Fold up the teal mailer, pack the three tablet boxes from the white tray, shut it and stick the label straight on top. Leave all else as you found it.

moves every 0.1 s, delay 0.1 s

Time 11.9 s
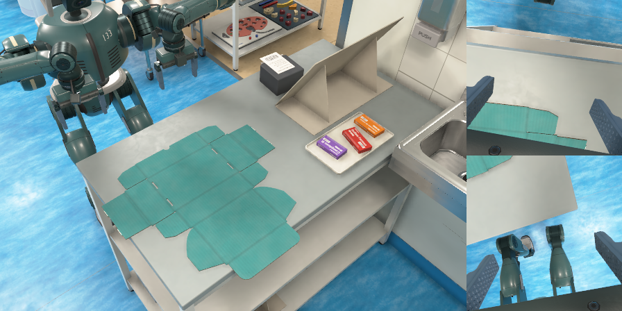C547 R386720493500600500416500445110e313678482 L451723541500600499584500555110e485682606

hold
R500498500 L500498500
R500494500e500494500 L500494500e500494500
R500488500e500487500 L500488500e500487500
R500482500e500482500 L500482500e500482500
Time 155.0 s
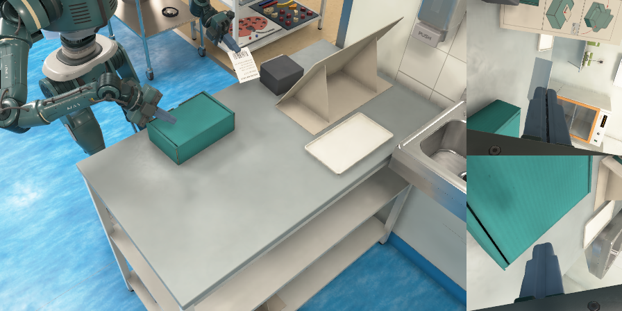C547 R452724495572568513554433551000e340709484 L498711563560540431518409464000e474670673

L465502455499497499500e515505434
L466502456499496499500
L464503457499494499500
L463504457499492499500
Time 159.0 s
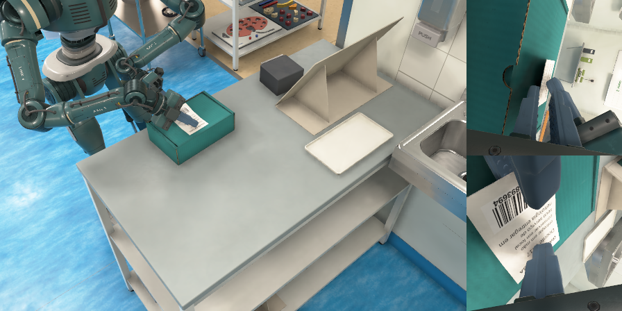C547 R467736505573567513553432551000e353715491 L450732519579533449524406475013e460694595

R499508500 L482499514500506500500e503497503
R500503500 L488492520502508502513
R501494499 L504480526506509507500
R494491505 L516472530509510510524
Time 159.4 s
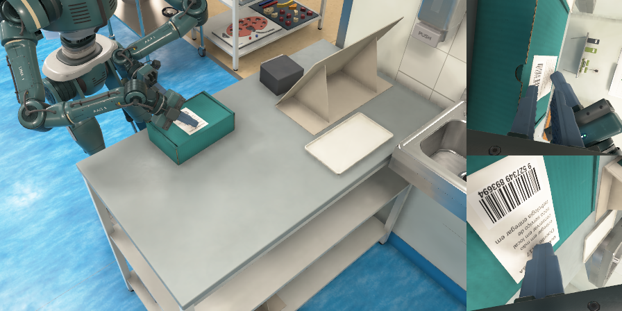C547 R467735505572568513554433551000e353714490 L447728527571539442525408469025e467689602

R483493518 L518468533509510510500
R480504520 L512475526507508508500
R489514510
R498515502 L501499500501501501500
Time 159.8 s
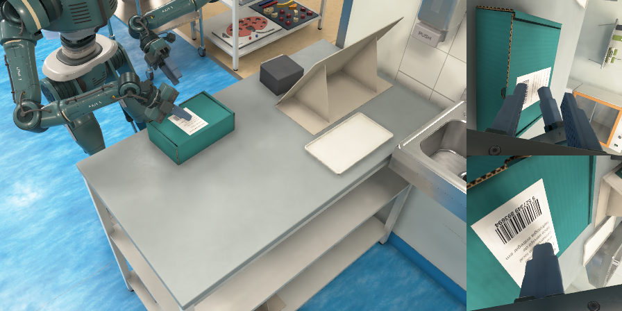C547 R461736511572568513554433551000e348716490 L452718537560552439530415457040e476680618

R500509499
R501503499 L501501499
R501493498
R495489505
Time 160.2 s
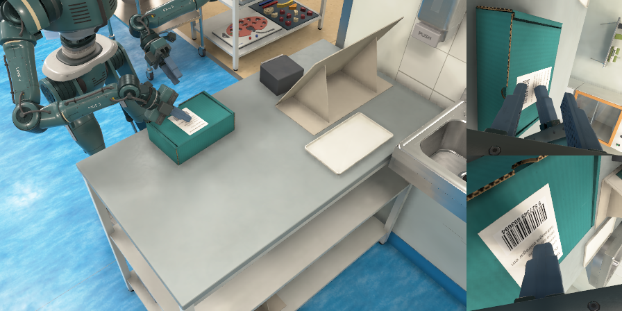C547 R461735511572568513554433551000e349716490 L452719537559552439530415456040e476680618

R481493519
R478505523
R488515512
R498515502
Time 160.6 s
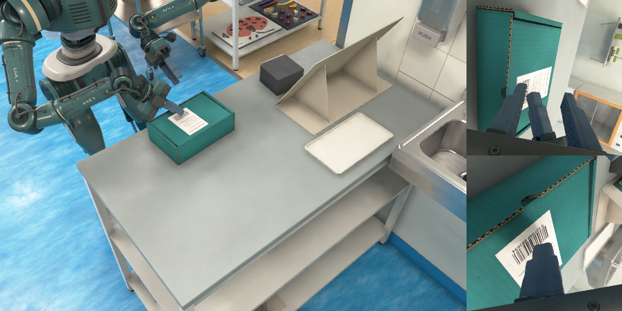C547 R454736518572568513554433551000e344718491 L452718537559552439530415457040e476680618

R500509500
R501502500
R502490500
R496479497500500501513
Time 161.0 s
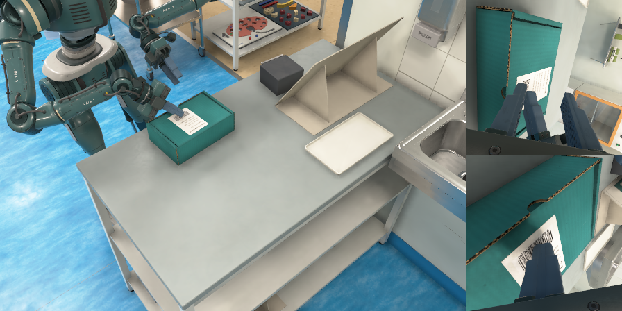C547 R454736518572568513554433551000e344718491 L452719537559552439530415457040e476680618

R483474491
R475475487500500500527e479489489
R474477486
R474477486500500500523
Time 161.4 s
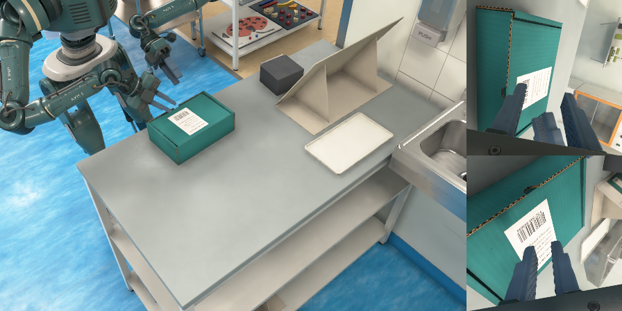C547 R445724513572568513554433551027e337712486 L452719537559552439530415457040e476680618

R475477486
R480482489
R491492495
hold
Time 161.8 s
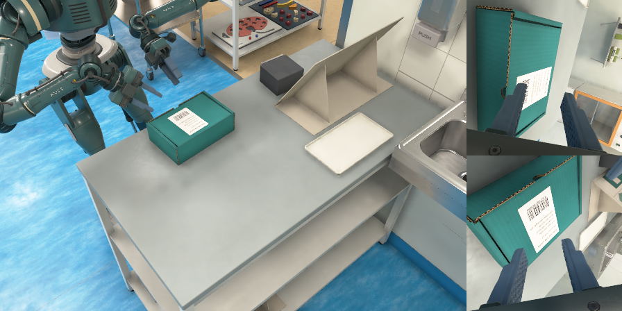C547 R437717508573568512554433551041e330707483 L452718537559552439530415457040e476680618

hold
hold
hold
hold
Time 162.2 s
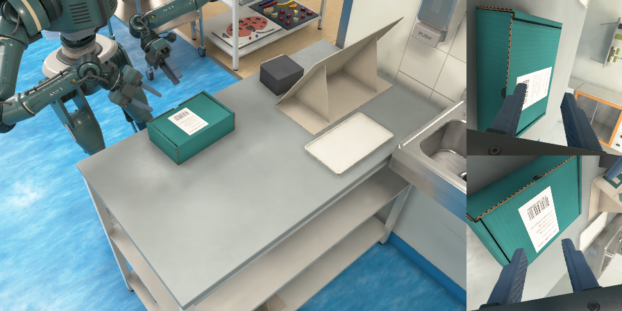C547 R437717508573568513554433551041e329707483 L452719537559552439530415457040e476680618

hold
hold
hold
hold
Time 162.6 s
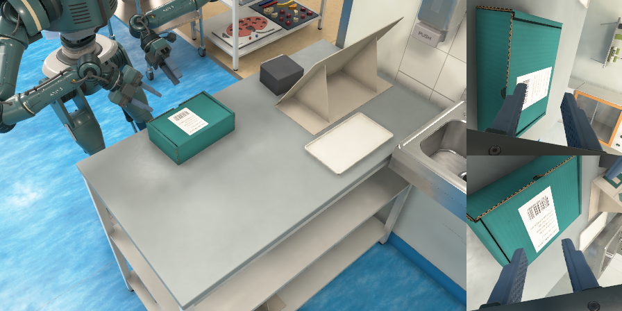C547 R437717508573568513554433551041e329707483 L452719537559552439530415457040e476680618

done
